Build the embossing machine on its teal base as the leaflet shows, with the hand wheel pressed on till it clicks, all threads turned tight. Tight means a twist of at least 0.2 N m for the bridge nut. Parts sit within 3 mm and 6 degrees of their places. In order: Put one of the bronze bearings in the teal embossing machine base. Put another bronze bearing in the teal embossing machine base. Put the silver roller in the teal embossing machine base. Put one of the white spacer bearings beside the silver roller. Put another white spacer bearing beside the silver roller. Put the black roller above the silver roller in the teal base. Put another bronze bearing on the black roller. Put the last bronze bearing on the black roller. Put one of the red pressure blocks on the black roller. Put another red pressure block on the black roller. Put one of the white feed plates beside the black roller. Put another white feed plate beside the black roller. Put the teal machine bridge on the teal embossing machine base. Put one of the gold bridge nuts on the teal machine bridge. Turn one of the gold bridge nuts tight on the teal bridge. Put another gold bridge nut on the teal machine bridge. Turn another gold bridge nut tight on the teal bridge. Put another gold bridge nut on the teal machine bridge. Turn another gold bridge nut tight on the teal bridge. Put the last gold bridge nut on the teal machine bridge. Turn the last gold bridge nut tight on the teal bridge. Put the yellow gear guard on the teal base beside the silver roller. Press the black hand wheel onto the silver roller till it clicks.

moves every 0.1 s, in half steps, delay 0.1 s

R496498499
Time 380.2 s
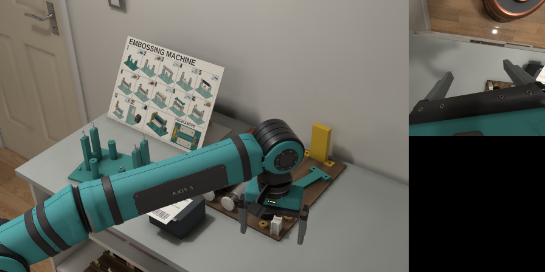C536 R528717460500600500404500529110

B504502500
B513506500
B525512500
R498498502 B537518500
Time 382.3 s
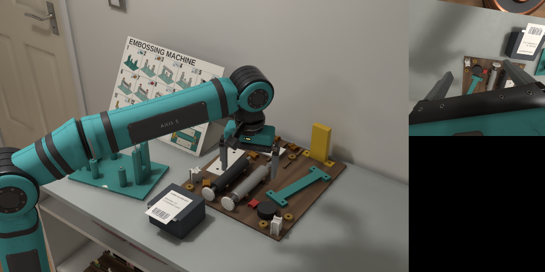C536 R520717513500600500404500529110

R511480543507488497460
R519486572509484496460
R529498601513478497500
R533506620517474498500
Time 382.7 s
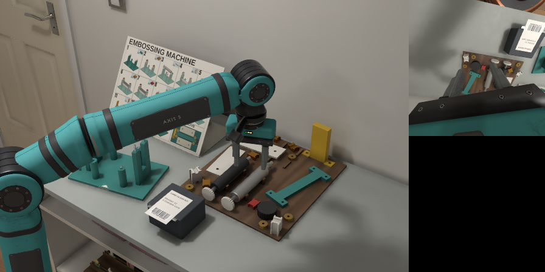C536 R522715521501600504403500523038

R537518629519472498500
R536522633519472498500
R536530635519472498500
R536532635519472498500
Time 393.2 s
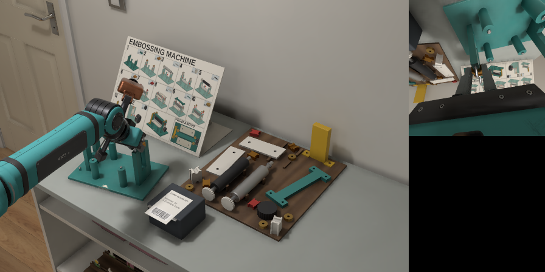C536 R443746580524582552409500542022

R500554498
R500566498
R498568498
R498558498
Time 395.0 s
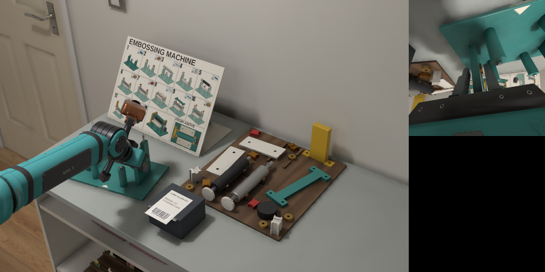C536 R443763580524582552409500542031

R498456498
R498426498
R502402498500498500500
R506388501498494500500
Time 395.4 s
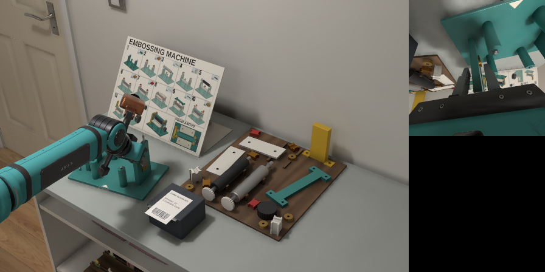C536 R443754580524582552409500542031

R527392508496488501500
R558406517494482501500
R590426528491476502500
R613448535489474502500
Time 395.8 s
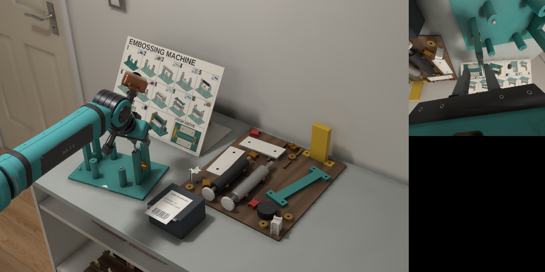C536 R450738582519584551406501534031

R625466538489472502500
R633480540488472499500
R634488540488470499500
R634494540488470499500
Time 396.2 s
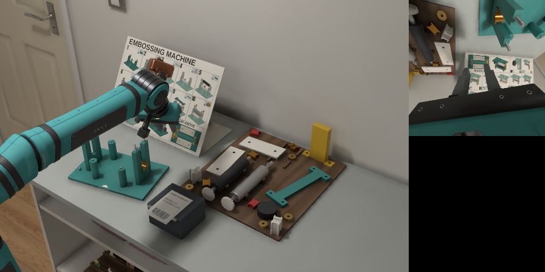C536 R471734589510587547402502518031

R634502540490472500500
R634506540490472500500
R635512538490472498500
R633516540488472497500
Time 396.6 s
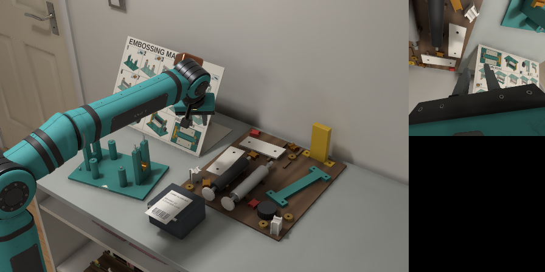C536 R493735595503590543400502502031

R633520540489472495500
R633522540489472495500
R631526539491470496500
R631532537491470496500
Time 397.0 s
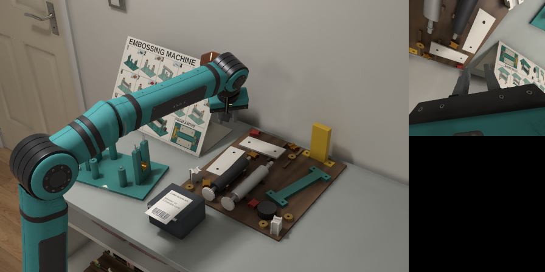C536 R512738601499593538401504487031

R629536539489472495500
R629542537489472495500
R625548536489472493500
R623554536491470494500
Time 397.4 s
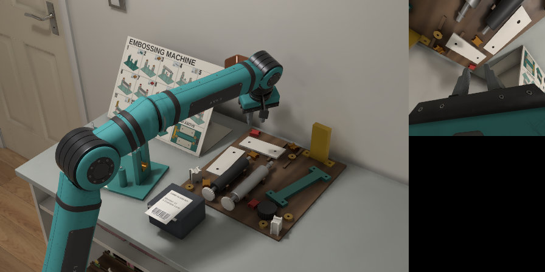C536 R536745608494595531405505468031

R619562535491470494500
R613574533491472494500
R600584528492474492500
R579590524492474492500
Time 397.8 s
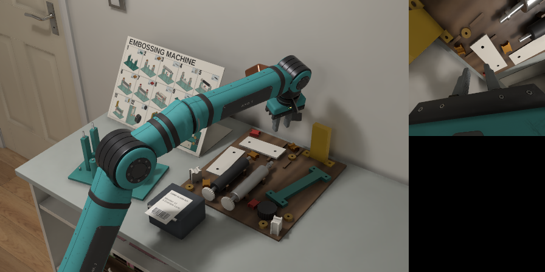C536 R554755614493596526411505455031

R552580514493478492500
R529564507495484495500
R512540503
R502520500498496498500
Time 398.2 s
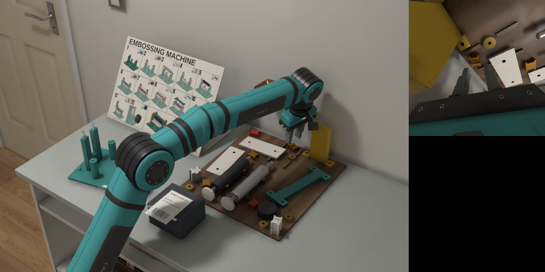C536 R563769616494598521417507444031

hold
hold
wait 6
R496502499
R498510500
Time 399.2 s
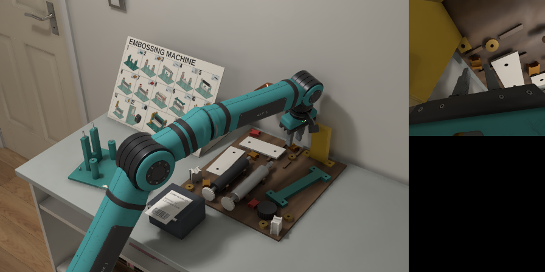C536 R563770616494598521418507443031

R498518500
R498522500
R496520499
R496514499
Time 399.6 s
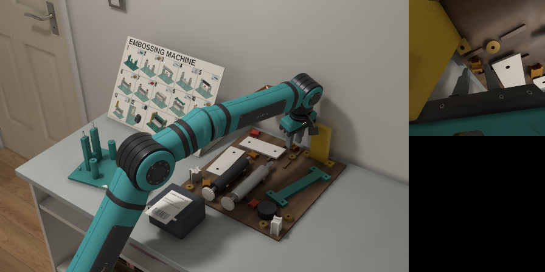C536 R563773616494598521418507443031

hold
hold
hold
hold
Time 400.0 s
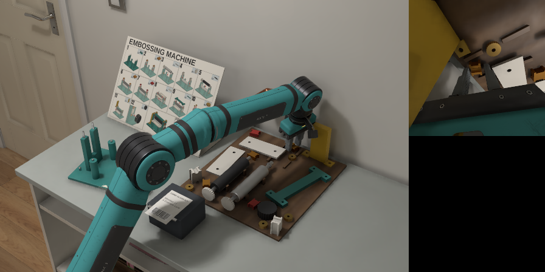C536 R563775617494598521418507443031

R498496498500500500469
hold
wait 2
R498490500
R496478499
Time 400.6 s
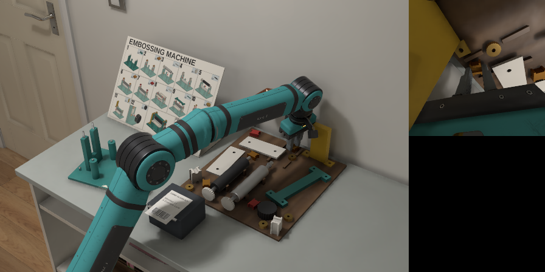C536 R563775616494598521418507443022

R494454499500502500500
R492426498500504500500
R484398498500506500500
R472378498500508500500
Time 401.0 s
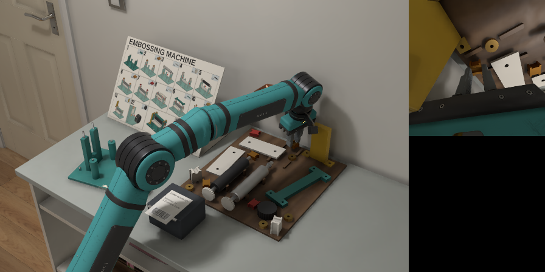C536 R562768616494598521417507444022

R449370497500510502500
R429374497498512502500
R407388496498512502500
R391404494500512502500
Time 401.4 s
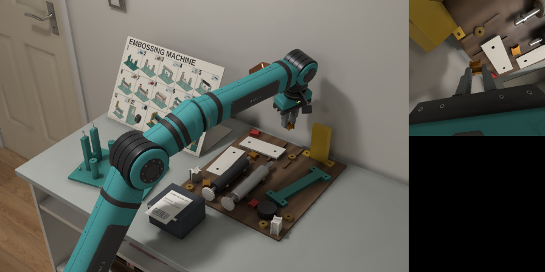C536 R554748616495598520414506449022

R375426493500510502500
R364444492500510502500
R358464493500510502500
R356478495500512502500
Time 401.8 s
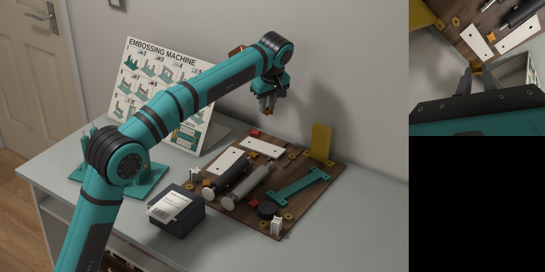C536 R535736615495598520411505455022

R354494492500512502500
R354506492500512502500
R354520492500510502500
R356530493499510504500
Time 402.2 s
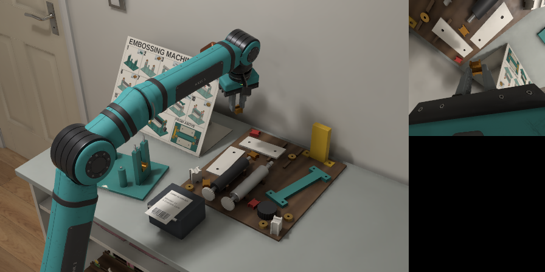C536 R511736615496598520408504461022

R361542492499510504500
R364552492499512504500
R371564492500512502500
R377574493502512502500
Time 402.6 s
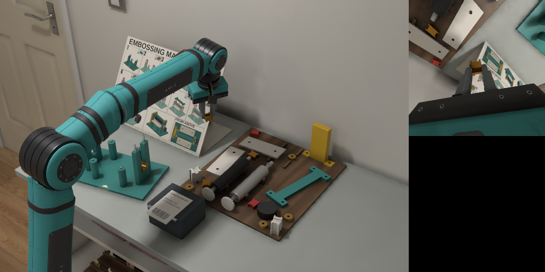C536 R489744614495598519406502467022

R387588493502510502500
R397600495502510502500
R415606495500510502500
R437606496500510502500
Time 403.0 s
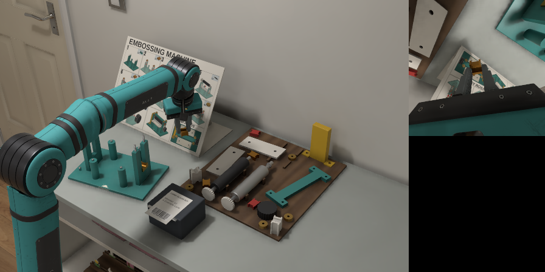C536 R471759613496598520404502473022

R460594497500508502500
R478572497500506502500
R490548498
R495528497
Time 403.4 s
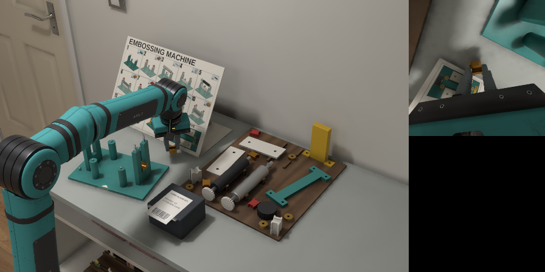C536 R464774613496598520403500477022

R498516498
R498508498
hold
hold
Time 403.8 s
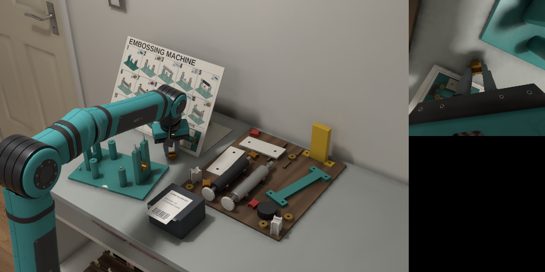C536 R464777613496598520403500477022

R498498500
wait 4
R498500498
hold
hold
R500500498500500500510
R500500500500500500508
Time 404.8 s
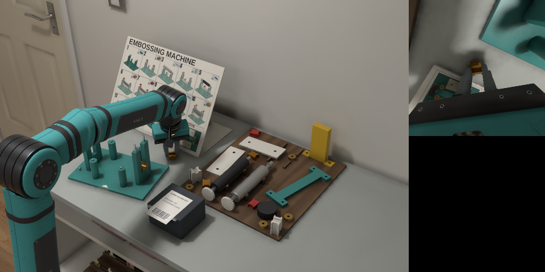C536 R464777613496598520403500477032

hold
R498498500
R497498497508500502500
R497498495520502504500
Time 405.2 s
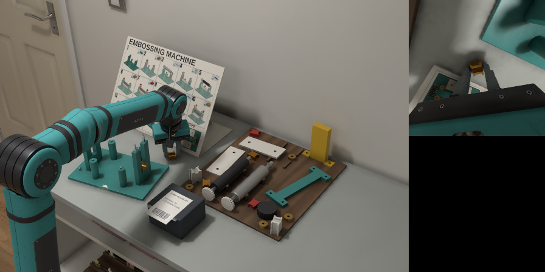C536 R464777613496598520403500477030

R498498491529502507500
R500498492535500508500
R500496492539500509500
R499498494539500509500
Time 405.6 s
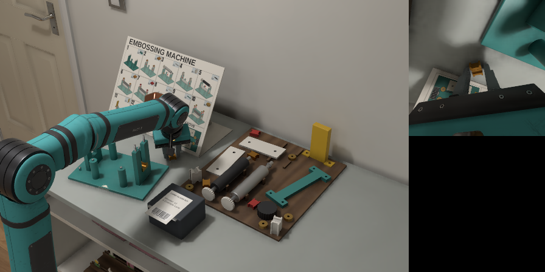C536 R464778612491592537403500478030

R499498494539500509500
R499498494539500509500
R501498494539500509500
R499498494539500509500
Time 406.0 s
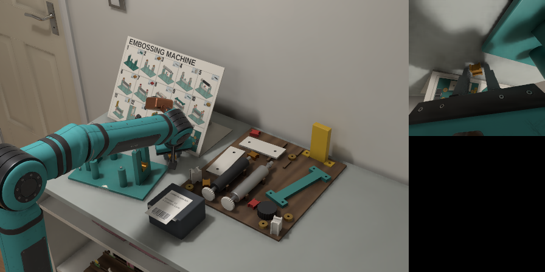C536 R464778611487581557403500477030

R501496494531500507500
R499498496520500504500
R500498498
hold
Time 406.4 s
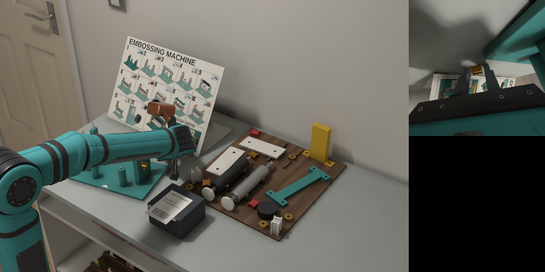C536 R464778611484572567403500477030

hold
hold
R498498498500500500470
hold
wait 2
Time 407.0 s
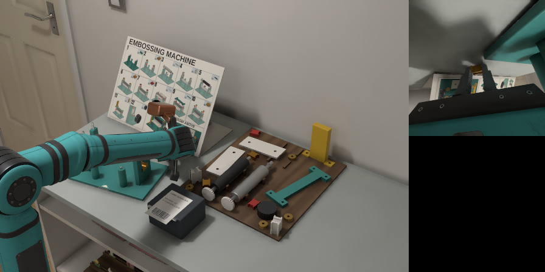C536 R464778611484572568403500477022

R498490500
R498480500
R498456500
R498426500
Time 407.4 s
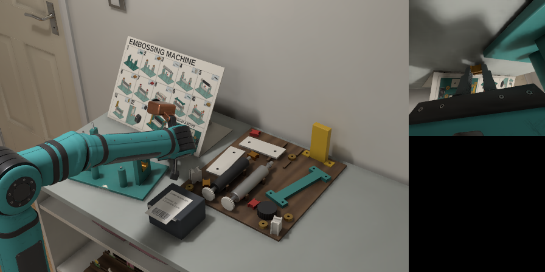C536 R464775611484572567403500478022

R497396497500502500500
R497372497500504500500
R486362497500510500500
R468362495502518500500
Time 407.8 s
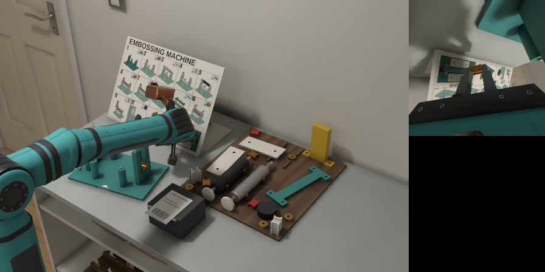C536 R464757611486572567402500480022

R441372491502526498500
R417386486502532498500
R398404481502532498500
R384422478502532500500
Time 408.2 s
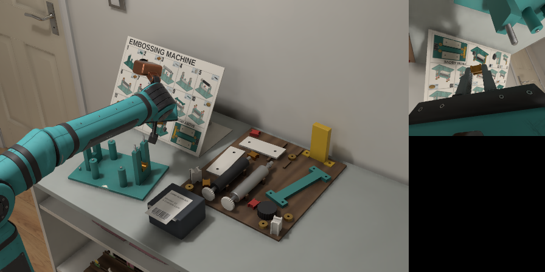C536 R453738609497572569400500496022

R374438478500532500500
R368452477500532500500
R366464476500532500500
R366476474502532500500
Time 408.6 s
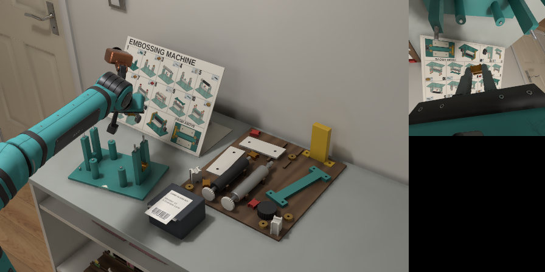C536 R435731606508573568401500512022

R368492475502532500500
R372512476502532500500
R382530478502530500500
R406556481502528500500
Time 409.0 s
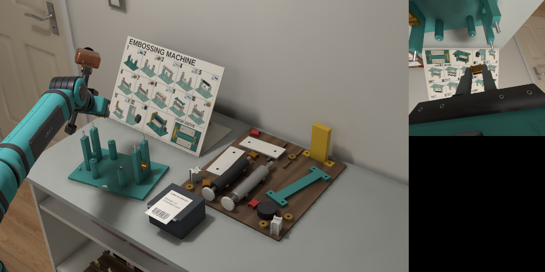C536 R411731602522572566405501532022

R434566485502524500500
R463564490
R483546494500508502500
R495524497
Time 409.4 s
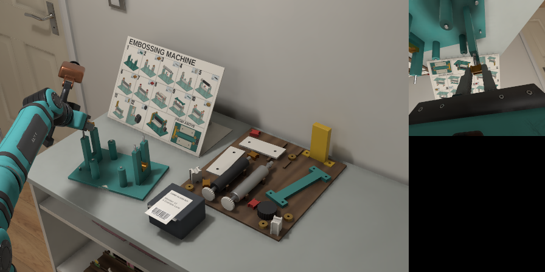C536 R403741600529572564409500541022

hold
hold
hold
R498502498
R499504496502500498500
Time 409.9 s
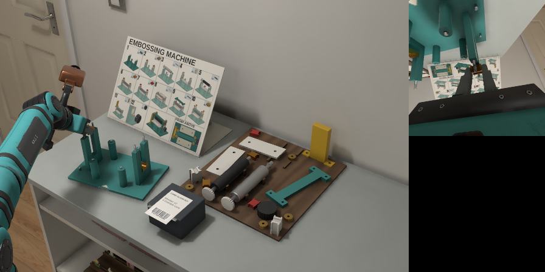C536 R402743600529572563409500542022

R499508496
R499506496
R500504498
hold
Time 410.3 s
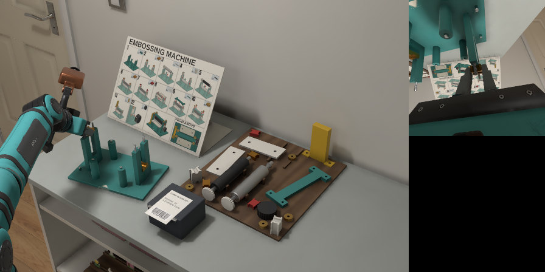C536 R402744600529571564409500542022

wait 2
R498496498
R499496496
R500498498
hold
R500500498
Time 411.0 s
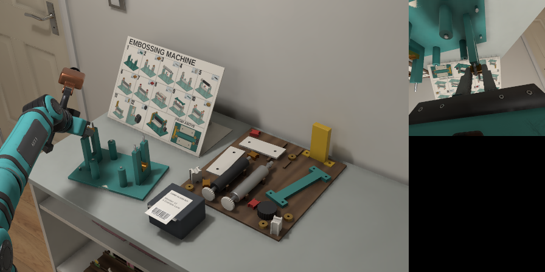C536 R402744600529571564409500542022

hold
hold
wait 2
R498504498
R498510500
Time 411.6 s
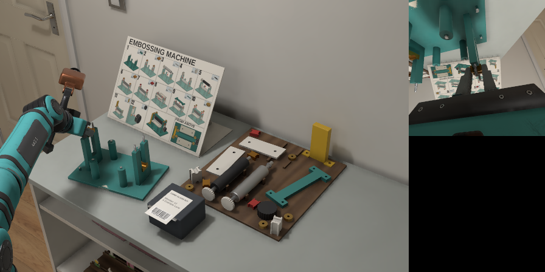C536 R402745600529571564409500542022

R498520500
R498528500
R498542498
R498558498500500500500
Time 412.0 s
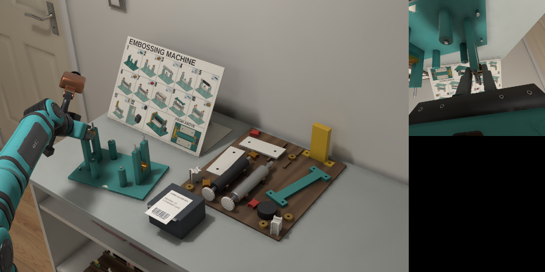C536 R402748600529571564409500542022

R498570498
R500574498
R498562498
R498544498
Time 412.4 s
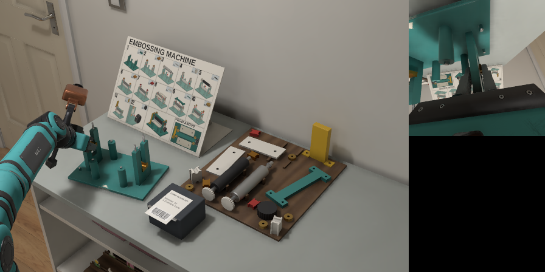C536 R402761600529571564409500542022

R498526498
R500514498
hold
hold
